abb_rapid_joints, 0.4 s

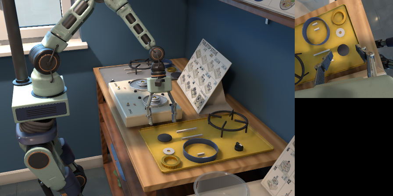R joints -13 40 -34 109 4 32 -101, 476 -203 934, -2 -33 -94, -100 9 -1, 90. Torso joints 415. Base. Camera 47 -1409 1667, 26 86 -44, 96 -29 -1
MoveAbsJ [-13.1,40.4,-34.0,109.5,3.8,32.1,-101.5], vmax, fine, tool0;
g_MoveTo 89.9;
Set_torso [414.6];
Set_base [0.0,0.0,0.0];

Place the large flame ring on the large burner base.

MoveAbsJ [8.1,46.2,-30.4,96.7,18.7,43.0,-102.8], vmax, fine, tool0;
Set_base [-0.1,-0.1,0.0];
